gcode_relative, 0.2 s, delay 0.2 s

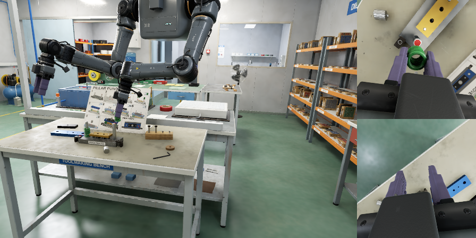R 542 -337 298, 30 -11 -95, -12 -99 8, 42. L 263 -137 166, 23 -19 -96, -65 -76 0, 32. Base. Camera 1094 741 463, -83 -50 -26, -52 85 2

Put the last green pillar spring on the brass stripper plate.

T2 G91 G1 X7.6 Y-6.6 Z-6.0 A0.0 B0.0 C0.0 S0.0
